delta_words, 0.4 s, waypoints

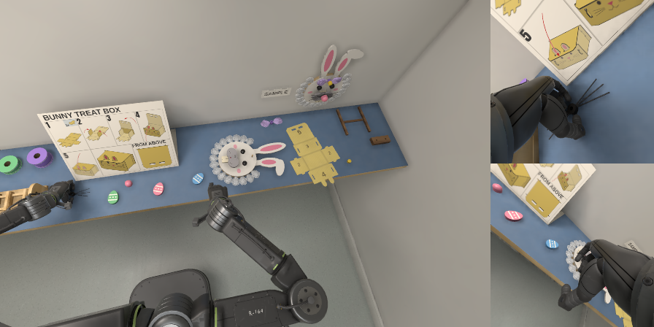R -52 867 239, 0 100 1, -22 0 98, 31, tips 13 9 91, 13 69 91, 5 37 62, -9 34 56, -18 32 50. L -636 1021 296, 0 100 1, 14 1 -99, 18, tips 14 -18 91, 14 -60 91, 5 -36 62, -8 -34 56, -18 -33 50. Base. Camera 1019, 6 91 41, 100 -7 0

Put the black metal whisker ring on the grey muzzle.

R right 0t500500500i500500500m500500500r500500500l500500500 L down 2 tipaway 0 close 7t500495500i500505500m501499500r500500499l500500500
